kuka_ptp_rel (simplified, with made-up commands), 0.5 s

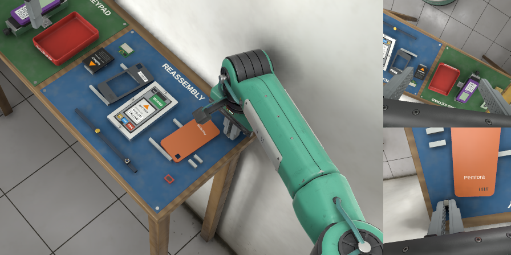R joints 86 44 -97 92 -93 80 -115, 632 -253 14, 0 0 -100, 29 96 0, 7. L joints 105 43 -89 109 104 -97 67, 532 175 233, 0 0 -100, 0 100 0, 110. Torso joints 552. Camera 122 -379 919, 46 19 -87, 48 -87 6

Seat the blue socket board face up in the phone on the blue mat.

R: PTP_REL {A1 1.83, A2 -0.30, A3 1.02, A4 1.78, A5 1.18, A6 2.30, A7 1.84}
R: GRIP(6.3)
